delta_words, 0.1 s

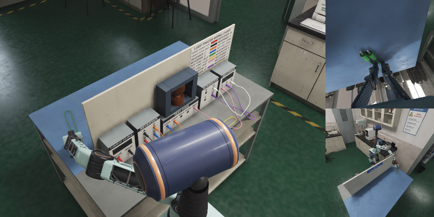R -520 1254 1043, -29 64 71, -93 -1 -37, 12. Base. Camera 2096, 0 70 71, 100 0 0

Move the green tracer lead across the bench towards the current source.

R down 1 tipaway 0 close 12 B500500500
